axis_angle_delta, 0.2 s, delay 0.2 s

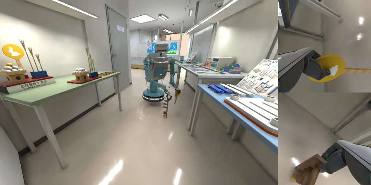R 550 -9 336, -6 -8 -100, 70 71 -10, 6, tips 14 32 124, 21 53 125, 5 55 125. L 372 312 347, -9 46 -88, -99 -16 2, 3, tips 14 -36 124, 23 -53 126, 3 -55 125. Base. Camera 1787 -908 1036, -88 29 -37, 32 95 -1

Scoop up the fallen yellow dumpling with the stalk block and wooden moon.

right position: 0.0 -0.3 0.0; rotation: -0.09 -1.00 0.02 0.5; gripper: 0.0; thumb: 0.7 3.1 -1.3; index: -0.2 -2.2 -1.2; middle: 0.0 -0.6 -0.3
left position: 0.0 0.0 0.1; gripper: 0.0; thumb: 0.1 -2.4 -1.0; index: -0.2 1.3 -0.6; middle: 0.1 1.0 -0.5
base: 0.0 0.0 0.0
